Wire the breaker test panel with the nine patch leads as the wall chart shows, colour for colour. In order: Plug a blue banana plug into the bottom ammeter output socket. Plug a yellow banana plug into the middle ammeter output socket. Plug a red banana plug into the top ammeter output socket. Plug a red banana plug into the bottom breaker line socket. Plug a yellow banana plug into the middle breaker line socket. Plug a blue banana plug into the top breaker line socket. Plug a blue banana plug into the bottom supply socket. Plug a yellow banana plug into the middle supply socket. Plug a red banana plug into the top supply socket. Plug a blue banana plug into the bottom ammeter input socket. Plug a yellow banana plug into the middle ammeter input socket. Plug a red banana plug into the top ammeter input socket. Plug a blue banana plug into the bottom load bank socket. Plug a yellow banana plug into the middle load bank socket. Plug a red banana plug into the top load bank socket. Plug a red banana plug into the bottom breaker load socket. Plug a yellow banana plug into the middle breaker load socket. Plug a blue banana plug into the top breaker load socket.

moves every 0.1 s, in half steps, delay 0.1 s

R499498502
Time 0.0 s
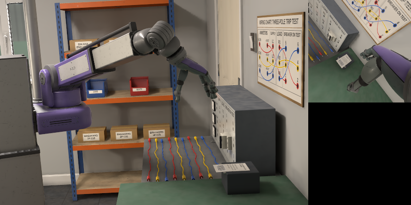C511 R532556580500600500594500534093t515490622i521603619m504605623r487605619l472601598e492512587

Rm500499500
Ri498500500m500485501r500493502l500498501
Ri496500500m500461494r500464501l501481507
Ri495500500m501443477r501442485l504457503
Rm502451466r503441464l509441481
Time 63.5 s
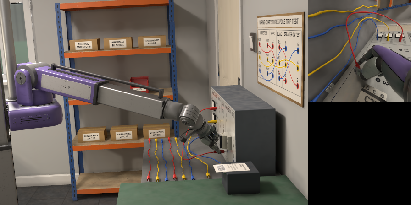C511 R563631671566574489498517598000t517539621i516562622m507533574r492529566l483531559e510581660

R513498499t501518492i503481494m500500497l500500499
R514500500t501521490i504479493
R514500500t501524487i503476491m500500498l501500499
R516500498t501526486i503472489
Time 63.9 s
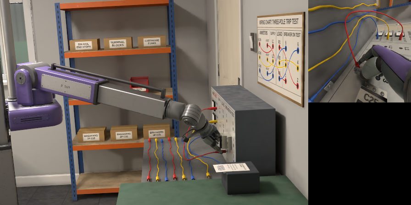C511 R565631671566574489498517598000t519540621i521562623m507533571r492529565l483531557e513581660

R517502499t500527485i500468486
R522502500t500526486r499500498
R523502498i504469487
hold
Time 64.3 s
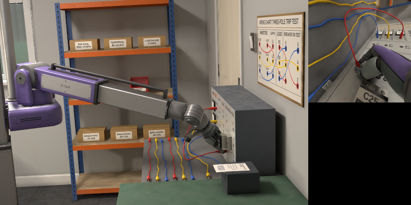C511 R567631671566574489497517598000t518541620i517562622m507533570r492529564l483530557e515582659

hold
hold
R503498499
R499498502
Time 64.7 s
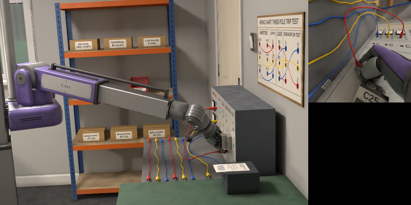C511 R567631671566574489497517598000t517541620i517562622m507533570r492529564l483530557e515582660

R494498501
R493498500
R493498500t502523488i505471489
Rt503525486i505469487
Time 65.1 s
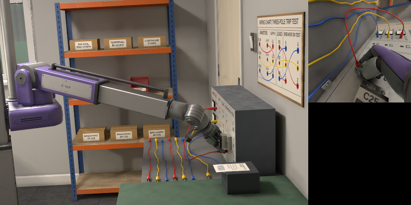C511 R567631671566574488498517598000t516541621i516562622m507533570r492529564l483530557e514581660

Rt503527485i506468486
R497496501
Ri506468487
Ri506469487
Rt503524487i505471488
Rt504526485i506468486
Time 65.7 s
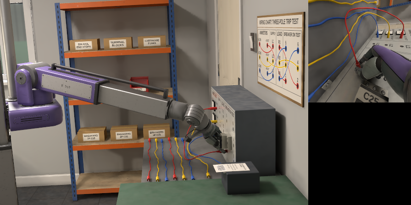C511 R567631671566574488498517598000t516541621i516562622m507533570r492529564l483530557e514581660

hold
Rt501514494i502483495r500500499l501500500
Rt499500500i499500500r500500501l500500501
Rt500499500i500501500r499500500l500500501
Rr499500500l501500500
Rt500500499i501500500r500500499l501500500
Rt500500499i500501500
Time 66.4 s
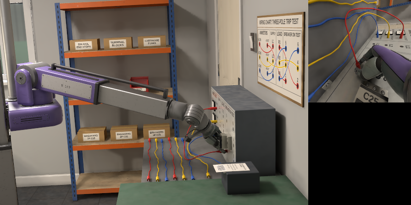C511 R567631671566574488498517598000t515538621i516565622m507533570r492529564l483530557e514581660

Rt500495500i499504501m500500501r500500501l500500501
Rt500489501i499507501m500502505r500501505l500500502
Ri499505500m500501510r500501506l500501508
Rt500494501i500501500m500500509l500501506
R493490500i500498500m500502509r499501504l500501507
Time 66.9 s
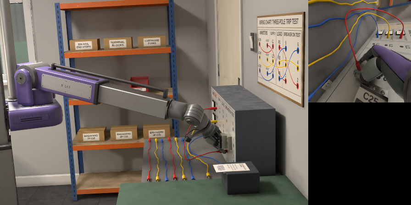C511 R567631671566574489498517598008t515529622i515570623m507534578r492529570l482531562e514581660

R483476501i500498500m499502507r499501503l500501503
R468468501501508498500i500498500m500501503r499501503l500501502
R450468503502524497500m500501503r500501503l500501502
R437476504502540497500t500501500i500498500r500501504l500501505
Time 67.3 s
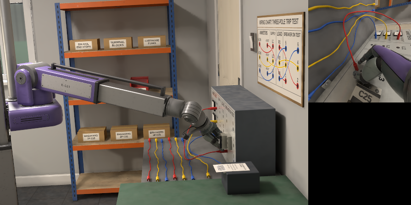C511 R562626671566574486502517599009t515527622i515568623m506535585r491531574l482532566e506577662

R432484505504548498500t501507498i501492499m500501500r500500502l501500504
R436490503504552498500t500501500i500498500m500500501r500500502l500500503
R441494499503554495500t500503500i500497500
R451498491503554495500t500500501i500502500m500500501
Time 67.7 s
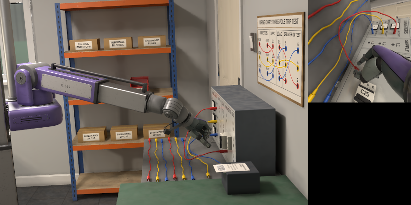C511 R549624671559573466536514592004t515530621i516564622m507536587r491531578l482532570e487576673

R462502482502554497500
R477508470502554497500
R490514457502556497500
R504518447502554497500
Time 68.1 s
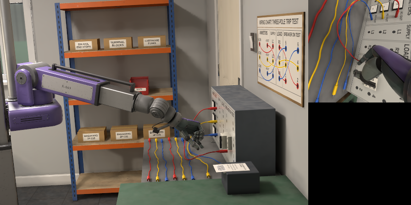C511 R542625665544573447569510572004t515531622i516565623m507536587r491531578l481532570e480578679

R514518442502554497500
R521520442502554497500
R526522446502556497500
R527528448501554496500
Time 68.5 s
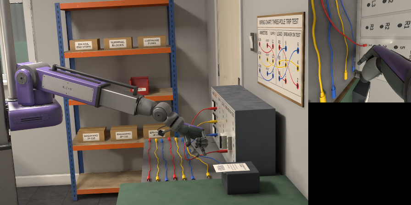C511 R544629653523574437591507541004t515531622i516565623m507536587r491531578l481532570e487582680

R523532451499552497500
R516530458499546497500
R512522467499534497500
R507514478499522497500
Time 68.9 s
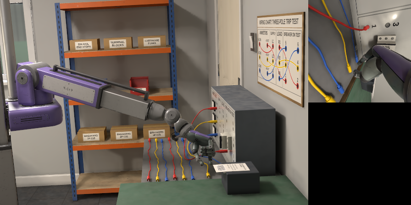C511 R547635644502574433600504508004t515531622i516565623m507536587r491531578l481532570e497588680

R502508489500512500500
R499502497
hold
hold
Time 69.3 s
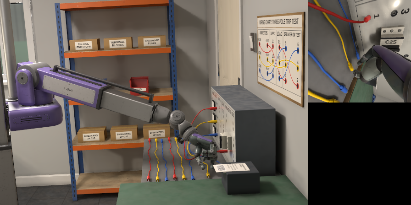C511 R548637642498575433600504501004t515531622i516565623m507536587r491531578l481532570e498589680

hold
R500514500500502500500
R498530499498506499500t500502500i500498500
R498534499t500504499i500496499m500500499r500500499l501500500
R500524500t500508498i501492499m500498496r500499496l501500497
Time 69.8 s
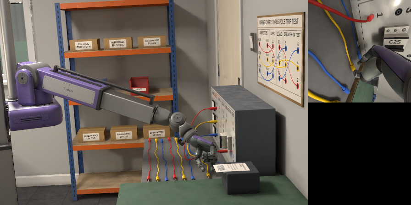C511 R548641642496574433600503498003t516532622i516564622m507536587r491531578l481532570e499594681

R500514500t500501500i500499500m499500500r500500499l501501501
Rt500503499i500497500m500500499r500500498l501500500
Rt500497501i499503501m500501502r500500502l500501502
Rt500499500i500499500r500500501
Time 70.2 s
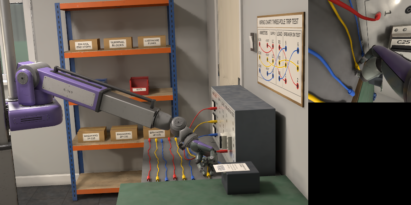C511 R548644642496574433600503498000t515535621i516560622m506536585r492531577l482532569e499595681

Rt501504499i501494499m500500499r500500498l500500499
Rm500498496r500499496l501499496
Ri501495499m500498496r500499496
Rt501505499m500498496r500499496l501499497
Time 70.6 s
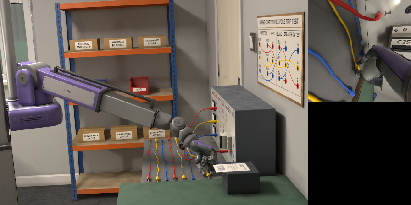C511 R548644642496574433600503498000t515535621i516559622m506535584r492531575l482532567e499595681

Rm500499497r500499496l501500498
Rm500500497r500499496
hold
R497492501
R497480501
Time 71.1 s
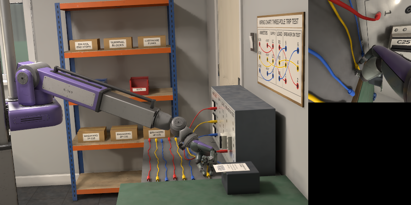C511 R548644642496574433600503498000t515535622i516559622m506534579r492529571l482531564e499595681

R490472493
R475476483500498500500
R461484476
R452492471500496500500
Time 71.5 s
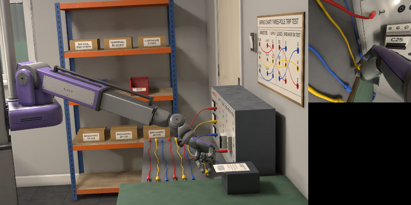C511 R545640640497574433600503499000t515535622i517559622m506534579r492529571l482531564e495591678

R449496469500496500500
R450498470499496502500
R457500474
R471506483500498500500
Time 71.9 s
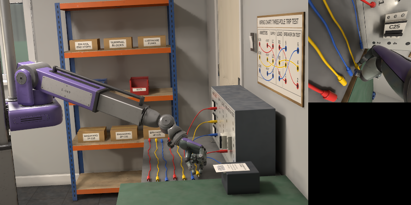C511 R535639634498574433600504502000t515535622i517559622m506534579r492529571l482531564e485591673

R483508489
hold
hold
hold
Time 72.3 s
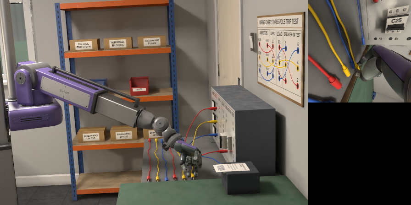C511 R532640632499574433600504502000t515535622i517559622m506534579r492529571l482531564e483592671

R499502502
R499506502
R500506500t501504499i500498500
Rt501503499r500500499
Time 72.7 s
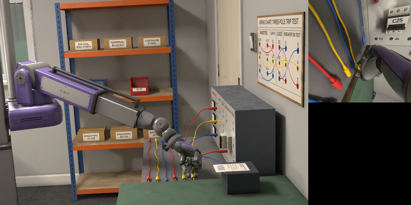C511 R532641632499574433600504502000t514535622i516559622m506534579r492529571l482531564e483592672

Ri500499500m500500501r500501500l501500502
Rm500500502r500501501
Rt501502500m500501502l500500502
Rm500501502r499500501l500500502
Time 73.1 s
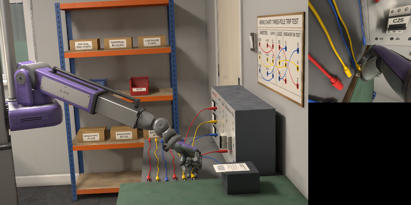C511 R532641632499574433600504502000t514535622i516559622m506534581r492530573l483531565e483593672

Rt502505498i501496499
Rt502507498i501495499m500500499r500500498l501500500
Rt502507498i501494499m500499496r500499496l501500497
hold
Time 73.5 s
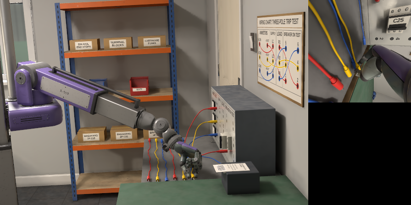C511 R532641632499574433600504502000t515535622i517559622m506534580r492530572l482531565e483593671

R499496502500498500500m500499496r500499496l501500497
R499484509499488502500m500499496r500500496l501500498
R501470517497476505500l501500498
R501458527496466507500
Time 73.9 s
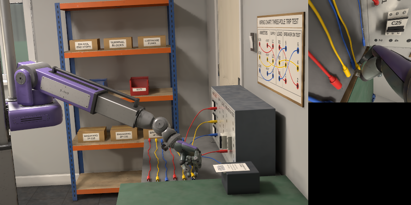C511 R532639633503573432599506510000t515535622i517559622m506533575r492529568l483531561e482590672

R504456538494458506500t501508497i501494498r500500497
R504458548493454507500t501510496i501492498m501500498r500500496l501500499
R507462555494452508500t501511496i501491498m501500497l501500498
R509466559494452508500t501512496i501488497m500500497r500500496
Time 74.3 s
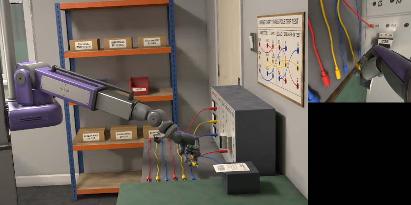C511 R534630643520571432591512540000t515536621i517559622m507533573r492529566l483531559e478582673

R509468559494452508500t502513495i502487496m500500497l501500499
R508468560494450508500t502515494i502486496
R508468560494450508500
R509468559494452508500
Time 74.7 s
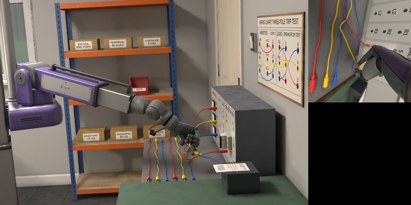C511 R537624655539569439571520567000t515536622i516558621m507533570r492529564l483531557e477575675

R510468557494452508500i502487496l501500500
R515470553494452508500
R519474548494452508500
R527476539494450508500
